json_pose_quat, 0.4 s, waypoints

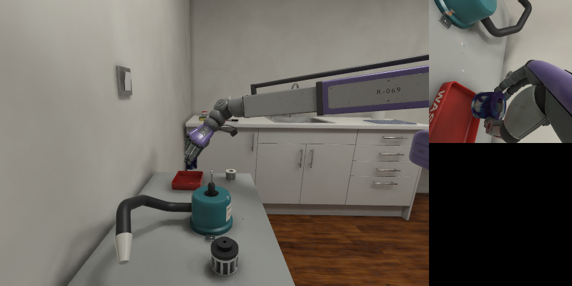R 798 -155 117, 49 -9 -87, 18 98 0, 38, tips 16 21 122, 24 75 123, 6 73 124, -8 29 64, -17 31 56. Base. Camera 549 565 361, 21 -95 -23, -98 -22 1
{"arm": {"position": [0.798, -0.155, 0.117], "rotation": [0.254, 0.088, 0.963, -0.021], "gripper": 0.038, "thumb": [0.016, 0.021, 0.122], "index": [0.024, 0.075, 0.123], "middle": [0.006, 0.073, 0.124], "ring": [-0.008, 0.029, 0.064], "little": [-0.017, 0.031, 0.056]}, "base": [0.000, 0.000, 0.000]}

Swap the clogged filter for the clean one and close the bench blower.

{"arm": {"position": [0.815, -0.184, 0.085], "rotation": [0.256, 0.111, 0.960, -0.033], "gripper": 0.024, "thumb": [0.015, 0.034, 0.119], "index": [0.023, 0.074, 0.122], "middle": [0.006, 0.060, 0.120], "ring": [-0.009, 0.029, 0.063], "little": [-0.017, 0.031, 0.057]}}
